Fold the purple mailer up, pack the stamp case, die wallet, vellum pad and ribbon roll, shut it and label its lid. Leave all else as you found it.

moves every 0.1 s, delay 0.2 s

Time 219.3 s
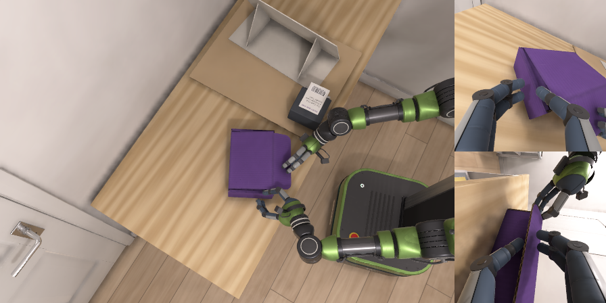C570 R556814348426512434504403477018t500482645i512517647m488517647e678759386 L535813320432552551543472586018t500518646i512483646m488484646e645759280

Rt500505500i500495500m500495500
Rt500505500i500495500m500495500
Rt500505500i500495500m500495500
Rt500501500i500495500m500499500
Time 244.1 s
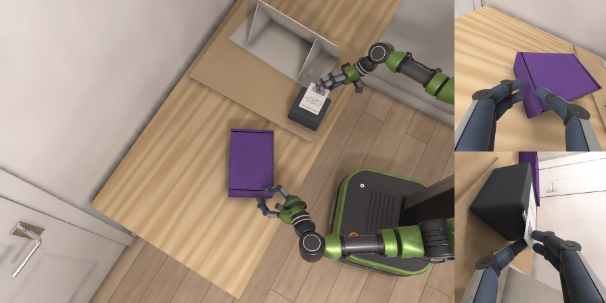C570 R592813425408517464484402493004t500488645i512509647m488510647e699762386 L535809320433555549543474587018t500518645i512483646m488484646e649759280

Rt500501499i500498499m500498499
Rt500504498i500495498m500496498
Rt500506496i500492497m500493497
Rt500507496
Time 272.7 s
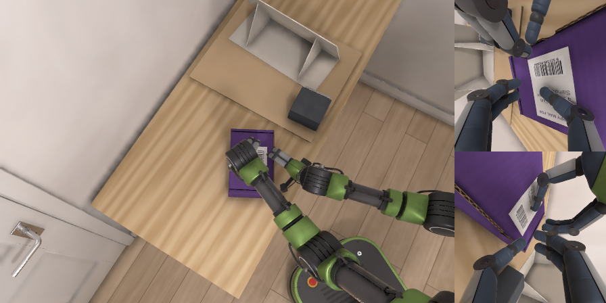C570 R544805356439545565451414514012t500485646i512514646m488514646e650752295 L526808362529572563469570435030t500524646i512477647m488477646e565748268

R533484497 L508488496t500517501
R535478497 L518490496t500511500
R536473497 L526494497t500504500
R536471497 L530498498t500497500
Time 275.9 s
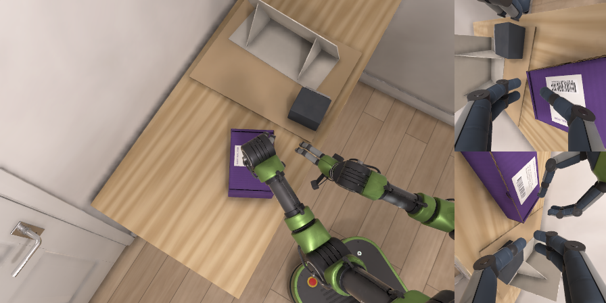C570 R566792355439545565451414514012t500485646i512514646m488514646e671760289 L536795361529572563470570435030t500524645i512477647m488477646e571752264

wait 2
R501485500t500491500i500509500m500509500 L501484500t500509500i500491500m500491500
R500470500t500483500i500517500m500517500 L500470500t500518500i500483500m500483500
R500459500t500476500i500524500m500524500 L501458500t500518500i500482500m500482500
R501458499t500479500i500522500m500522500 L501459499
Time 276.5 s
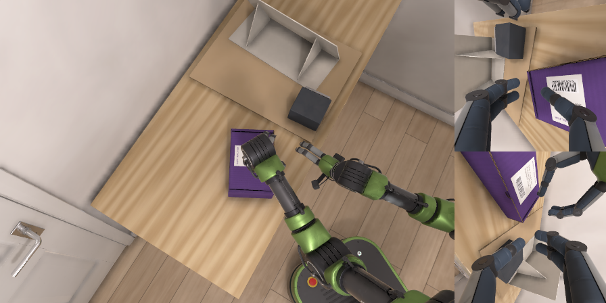C570 R566790355439545565451414514020t500480646i512518646m488518646e672760289 L536793361529572563470570435039t500529645i512473647m488472646e571752264

R502470499i500514500 L502470499m500494500
R502484499 L502484499
hold
hold
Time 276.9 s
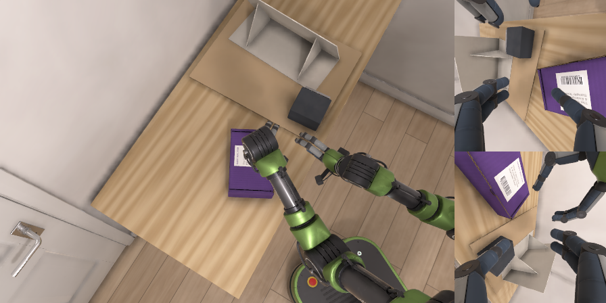C570 R566777355439545565451414514067t500457646i512541647m488541647e669759290 L536781361529572563470569435068t500543645i512458647m488458646e570751266

hold
hold
hold
hold
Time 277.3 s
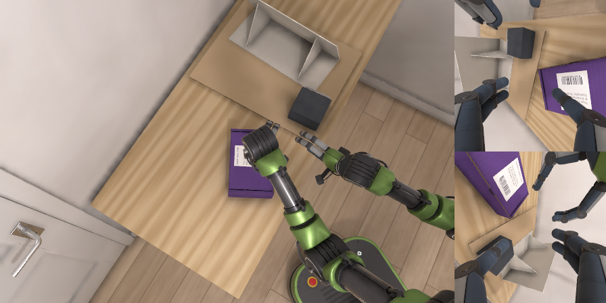C570 R566777355439545565451414514069t500456646i512542646m488543646e669759290 L537780361529572563470569435069t500544645i512458647m488457646e570751266

hold
hold
hold
hold
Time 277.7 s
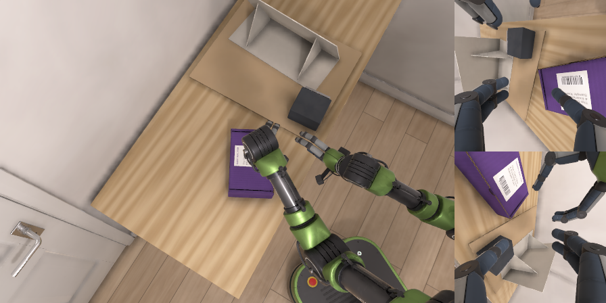C570 R566777355439545565451414514069t500456646i512542646m488543646e669759290 L537780361529572563470570435069t500544645i512458647m488457646e570751266

done
